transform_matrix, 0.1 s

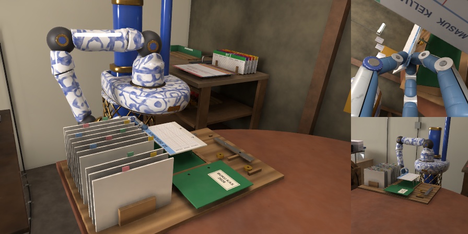R 281 -123 92, 77 63 9, 4 9 -99, 0, tips 0 -10 146, 7 4 145, -3 5 145. Base. Camera 1072 -516 524, -77 51 -39, 53 84 6
matrix: 0.636 0.042 0.771 0.281 -0.771 0.093 0.631 -0.123 -0.046 -0.995 0.091 0.092; gripper: 0.000; thumb: 0.000 -0.010 0.146; index: 0.007 0.004 0.145; middle: -0.003 0.005 0.145
base: 0.000 0.000 0.000

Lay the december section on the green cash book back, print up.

matrix: 0.636 0.044 0.770 0.281 -0.770 0.094 0.631 -0.123 -0.045 -0.995 0.093 0.088; gripper: 0.025; thumb: 0.000 0.014 0.131; index: -0.019 -0.012 0.122; middle: 0.022 -0.013 0.121
